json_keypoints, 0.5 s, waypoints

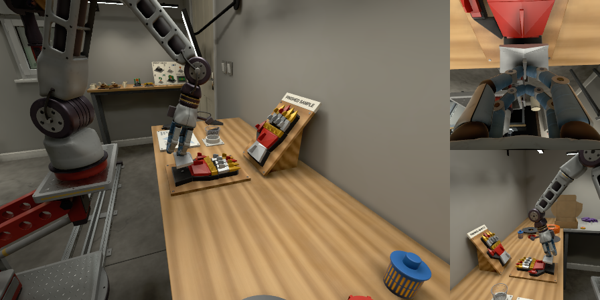R 597 -166 116, -35 -1 -94, -3 -100 2, 0, tips 19 -7 145, 18 7 146, -18 5 145, -18 -4 145. Base. Camera 519 -801 409, 33 84 -43, 93 -36 0
{"arm": {"points": [639.0, -165.2, 228.8, 597.7, -156.0, 116.1, 597.1, -176.0, 116.5], "thumb": [18.6, -6.9, 144.8], "index": [18.4, 7.4, 145.6], "middle": [-18.4, 4.6, 144.7], "ring": [-18.4, -3.9, 144.7]}, "base": [0.0, 0.0, 0.000]}

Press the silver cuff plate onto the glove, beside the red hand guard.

{"arm": {"points": [634.8, -162.8, 212.0, 593.0, -153.3, 99.5, 592.4, -173.3, 99.8], "thumb": [18.6, 30.7, 114.2], "index": [18.4, -43.6, 94.0], "middle": [-18.4, -43.6, 94.7], "ring": [-18.4, 44.1, 94.7]}, "base": [0.0, 0.2, 0.000]}
